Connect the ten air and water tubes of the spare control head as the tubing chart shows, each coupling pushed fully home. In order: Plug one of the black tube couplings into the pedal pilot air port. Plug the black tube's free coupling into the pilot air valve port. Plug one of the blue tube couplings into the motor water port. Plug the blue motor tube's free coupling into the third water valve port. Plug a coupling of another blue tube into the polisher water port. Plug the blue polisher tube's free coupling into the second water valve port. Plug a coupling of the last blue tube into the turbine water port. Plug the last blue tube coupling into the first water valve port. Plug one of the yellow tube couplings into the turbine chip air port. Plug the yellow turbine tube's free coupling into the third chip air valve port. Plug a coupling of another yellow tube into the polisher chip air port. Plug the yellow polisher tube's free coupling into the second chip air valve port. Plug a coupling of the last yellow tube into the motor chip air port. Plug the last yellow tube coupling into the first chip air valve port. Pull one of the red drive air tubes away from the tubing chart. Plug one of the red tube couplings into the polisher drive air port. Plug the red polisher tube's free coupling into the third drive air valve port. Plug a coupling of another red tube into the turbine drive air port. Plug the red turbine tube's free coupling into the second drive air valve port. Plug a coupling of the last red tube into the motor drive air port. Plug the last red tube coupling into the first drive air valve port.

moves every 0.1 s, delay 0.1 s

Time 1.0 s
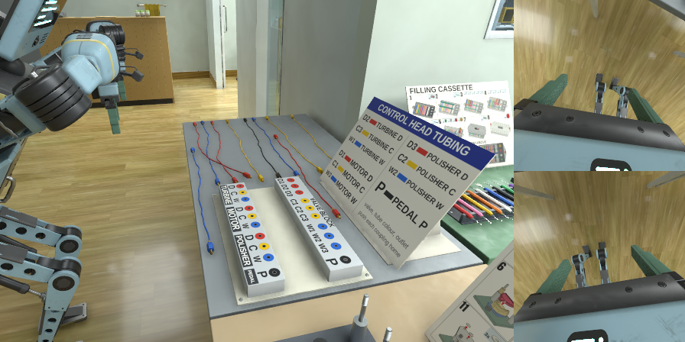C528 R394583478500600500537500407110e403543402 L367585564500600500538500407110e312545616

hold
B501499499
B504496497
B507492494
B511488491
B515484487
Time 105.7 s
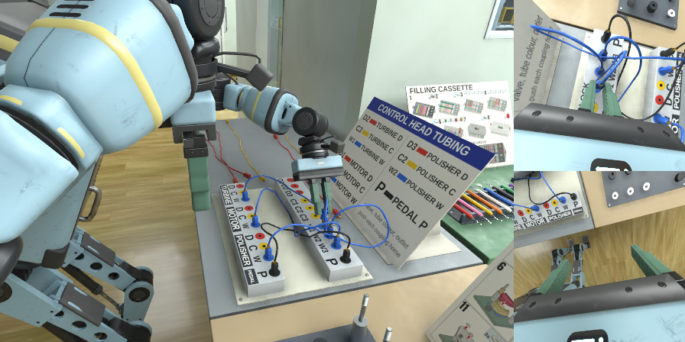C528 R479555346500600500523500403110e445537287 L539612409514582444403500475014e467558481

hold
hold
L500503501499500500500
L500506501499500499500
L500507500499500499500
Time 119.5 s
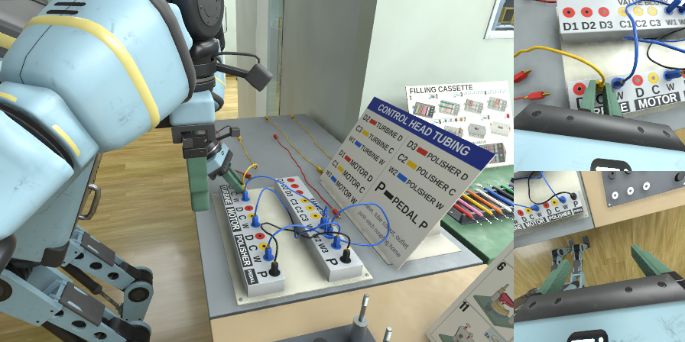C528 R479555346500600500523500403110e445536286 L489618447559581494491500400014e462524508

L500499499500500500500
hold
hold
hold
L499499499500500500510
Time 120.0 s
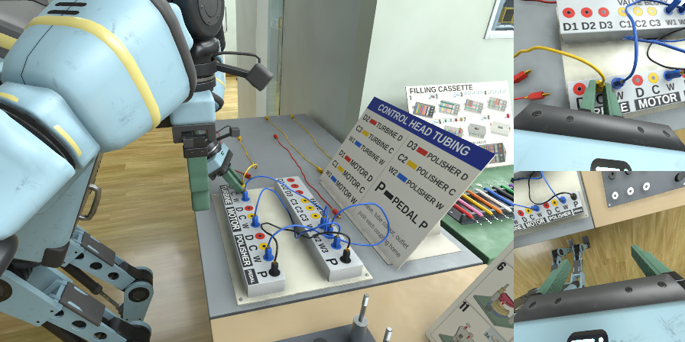C528 R479555346500600500523500403110e445536286 L489618447559581495491500400014e462524508

L499499499500500500509
hold
L500500501
L499499501
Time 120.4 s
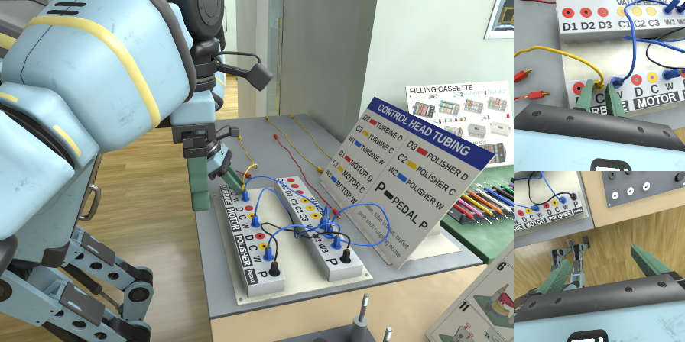C528 R479555346500600500523500403110e445536286 L488618446559581495491500400023e462524508

L494491501
L488481502500501500500e493483505
L484470506500504504500e484468512
L484464512501507509500e474458521
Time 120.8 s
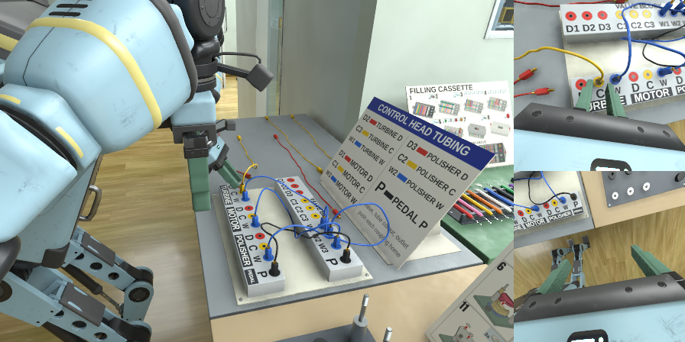C528 R479556346500600500523500403110e445536286 L485613447558581494489500401023e460521509

L491465522503509512500
L496473531504510515500
L499479535503511516500
L501487537503512515500e470491535
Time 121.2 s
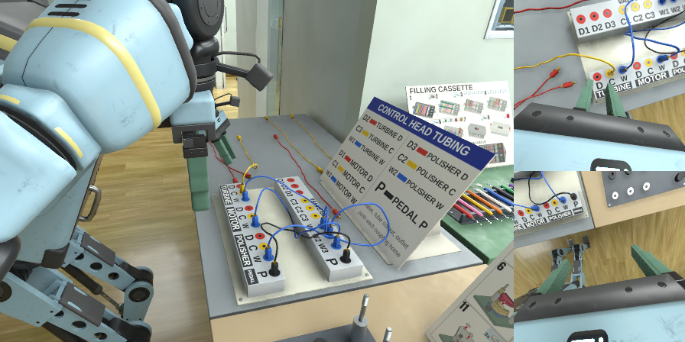C528 R479555346500600500523500403110e445536286 L481599457542590491476501403023e447504520

L502493539504512515500e480516541
L501498542506512516500e486531543
L501501548508515518500e490538538
L500503553510517520500e494535528
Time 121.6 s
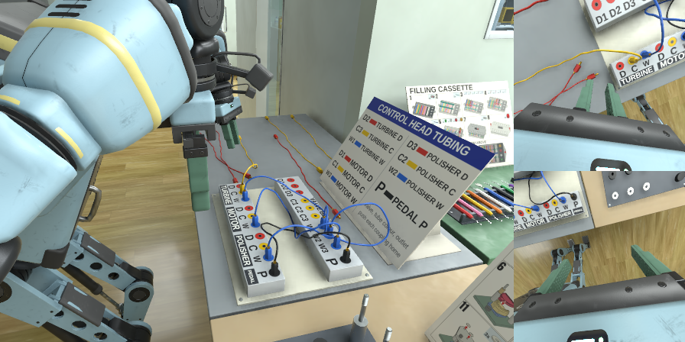C528 R479555346500600500523500403110e445537286 L482596474519598491459500409023e437507537

L500504555512518521500e499521513
L500504555514519520500
L501504555516519519500
L501503556518519518500
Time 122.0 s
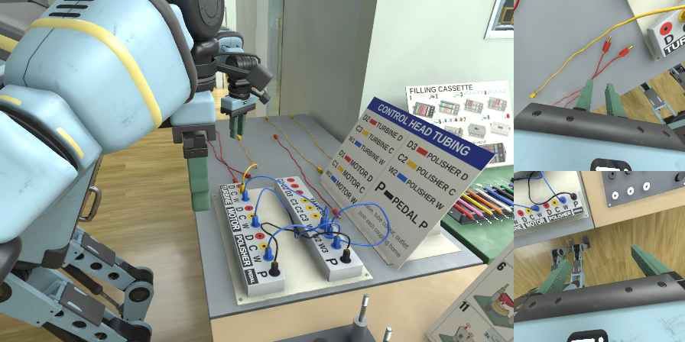C528 R479555346500600500523500403110e445537286 L482598498489599508436499423023e436517544

L501503556519519517500e511511495
L501504557520519516500e510510495
L501506558521519514500e510506493
L502509557521518512500e509504493
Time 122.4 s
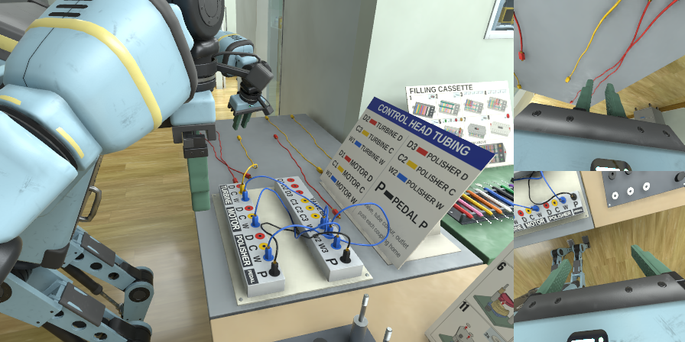C528 R479555346500600500523500403110e445537286 L482600522472588538418499443023e440521543

L501515557521518510500e507512498
L500523555521518509500e505521503
L499528548519516507500e505527505
L499529538516513504500e503530505
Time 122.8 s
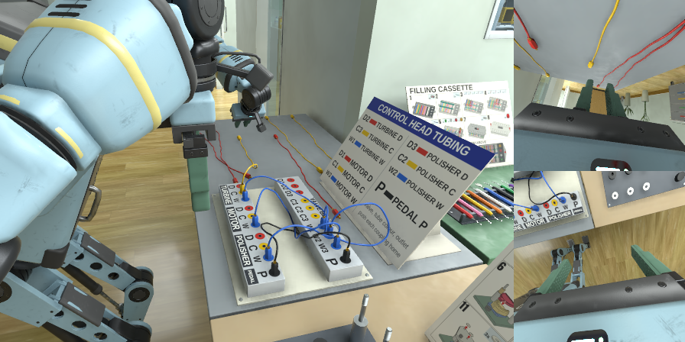C528 R479555346500600500523500403110e445536286 L482607545473568568406499465023e442527542

L499527528511509502500e500527506
L500520518506505500500e499521505
L501511509
L501503502501501500500
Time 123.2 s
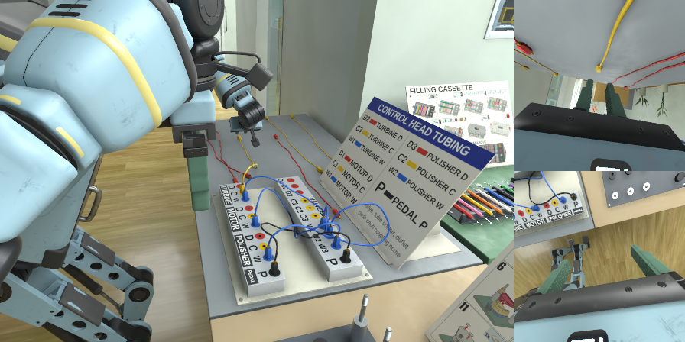C528 R479555346500600500523500403110e445537286 L482618556479558579403499474023e442537545

L501499500
hold
hold
L498505509e493507507
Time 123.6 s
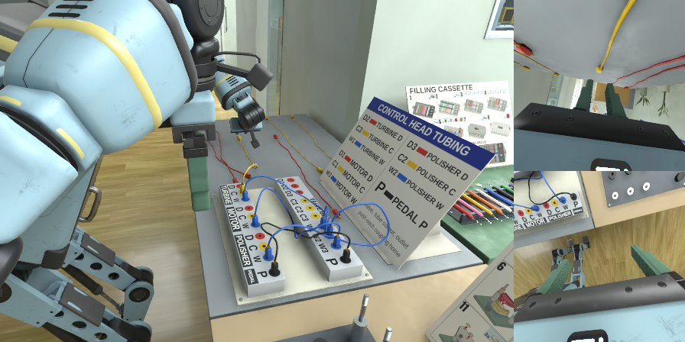C528 R479555346500600500523500403110e445537287 L482618556479557579403500475023e442538545

L495511519e488514512
L492518525e485516514
L493521524e485519513
L495517516e489517509
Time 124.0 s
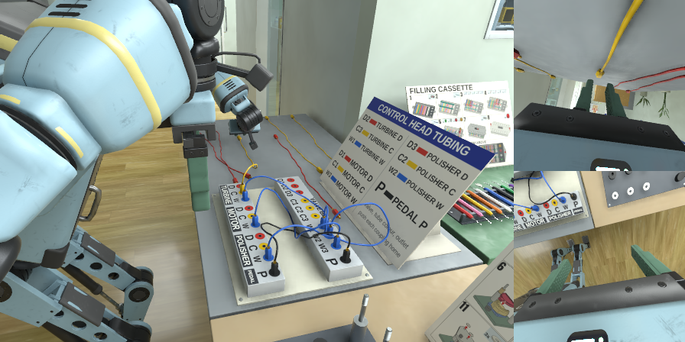C528 R479555346500600500523500403110e445536286 L480623564479558579403499475023e439543549

L498512507e496510503
L500509502e501504499
L500507501
L500504500
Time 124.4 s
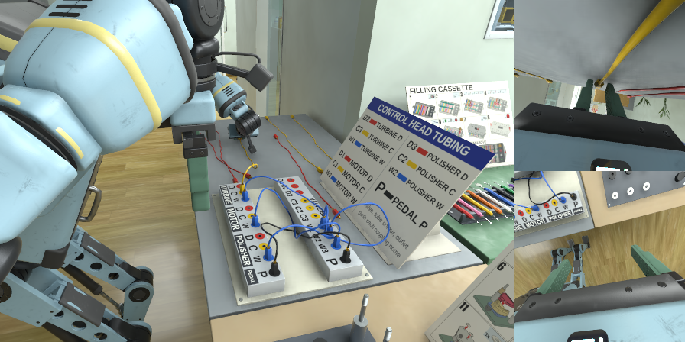C528 R479555346500600500523500403110e445537286 L479628567479557579403500475023e437548551

hold
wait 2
L499502500500501500477
hold
L500502500499500500500
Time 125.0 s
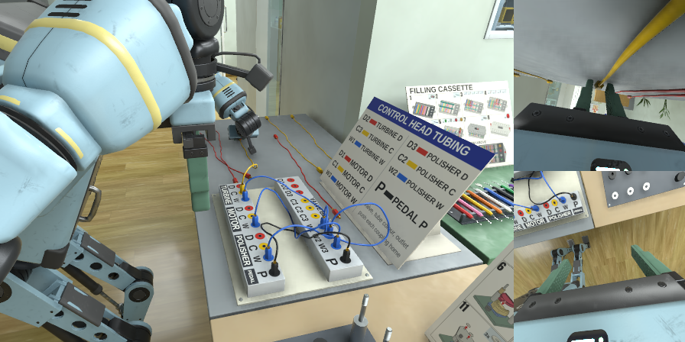C528 R479555346500600500523500403110e445536286 L479629568480557580403500475024e437549550

hold
hold
hold
hold
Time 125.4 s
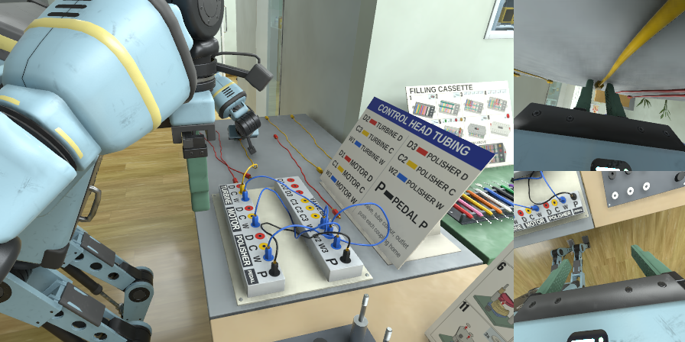C528 R479555346500600500523500403110e445537286 L479629568480557580403501476017e437549550

hold
L499496499
L500485498
L505470495497500499500
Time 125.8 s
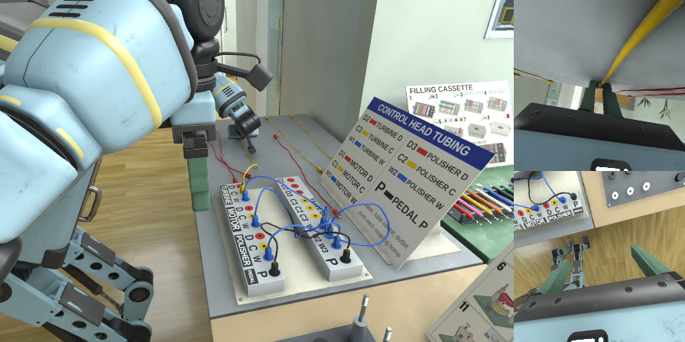C528 R479555346500600500523500403110e445537286 L479627567480557579403500476014e437549551

L509461490494500498500
L516458481490499498500
L526461470487499497500e505477494
L535468460485500496500e514481487
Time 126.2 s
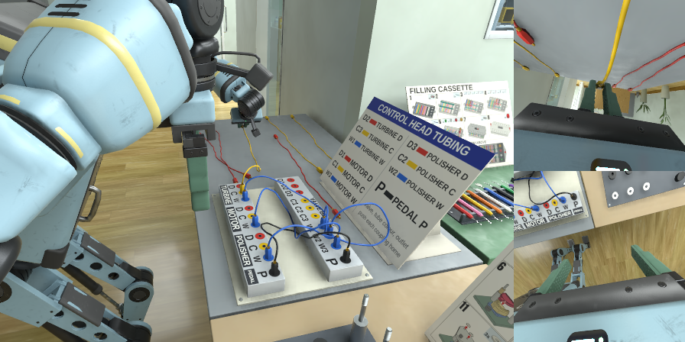C528 R479555346500600500523500403110e445536286 L484611561482567572403500475014e433540553

L539478454484500496500e520489482
L539487451484500496500e524498479
L539490447483500495500e523499478
L534495444482500495500e521501479
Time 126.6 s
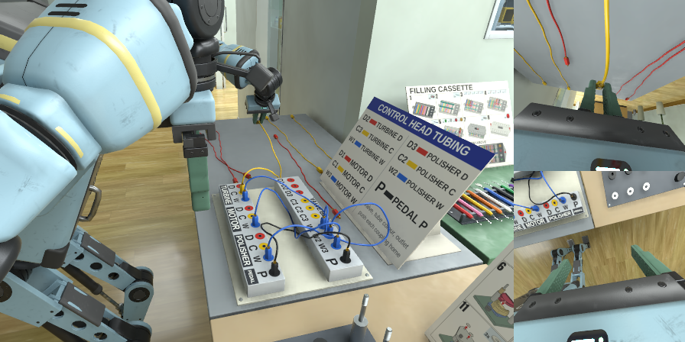C528 R479555346500600500523500403110e445536286 L500602541486583555403500475014e441535546

L529496442481500495500e518503481
L525497440481500495500e516504482
L521498438480500494500e513505485
L516501438480500495500e511507487
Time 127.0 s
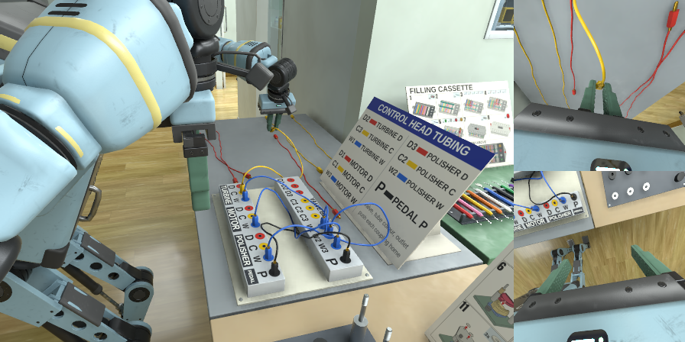C528 R479555346500600500523500403110e445536286 L512600515492595530403500475014e449536537

L515500438480500494500e510508488
L514501436480500494500e511511487
L514500435480500495500e511511485
L514501436481500495500e511513484
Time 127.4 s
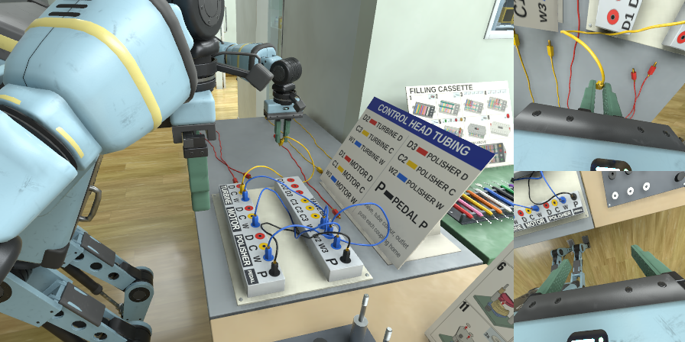C528 R479555346500600500523500403110e445536286 L518600488500600501403500475014e454539531

L515500436481499494500e511513483
L514501436481500495500e511515481
L514500436482500495500e511515478
L515500437483500495500e511516475
